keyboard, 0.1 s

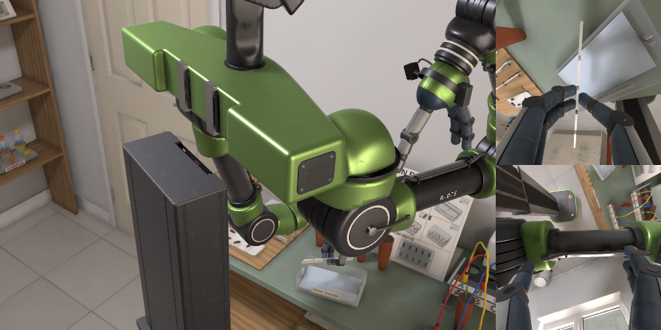R 298 483 802, 0 100 0, 85 0 53, 126, tips 0 -75 146, 12 74 147, -12 74 147. L 245 1173 1315, -34 92 18, 28 28 -92, 0, tips 0 7 145, 12 -10 147, -12 -9 147. Base. Camera 2128, 0 54 84, 100 0 0

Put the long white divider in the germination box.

L> d1 f3 s2 k2 e7 l4 thumb 0 1 0 index 0 1 -1
